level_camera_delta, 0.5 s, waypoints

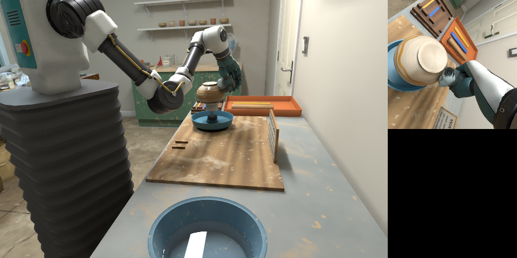R 144 219 1015, 23 94 -27, 32 19 93, 0, tips 15 47 121, 22 59 125, 4 55 125, -13 51 122, -28 54 109. Base. Camera 412, -2 36 93, 100 5 0

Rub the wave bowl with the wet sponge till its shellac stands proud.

R522531544502474518500t504518491i498484494m501493496 B500500500
